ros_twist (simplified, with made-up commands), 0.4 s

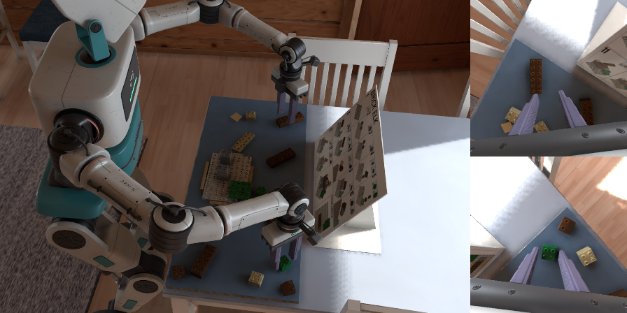R 556 -293 41, 0 0 -100, -84 -54 0, 46. L 578 231 85, 0 0 -100, 57 -82 0, 45. Base. Camera 438 -1028 1224, -1 68 -73, 100 3 1

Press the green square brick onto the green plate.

right_twist: {linear: {x: -0.001, y: 0.000, z: -0.016}, angular: {x: 0.00, y: 0.00, z: 0.00}}
right_gripper: {position: 0.046}
left_twist: {linear: {x: 0.000, y: 0.000, z: 0.000}, angular: {x: 0.00, y: 0.00, z: 0.00}}
left_gripper: {position: 0.045}
cmd_vel: {linear: {x: 0.000, y: 0.000}, angular: {z: 0.000}}
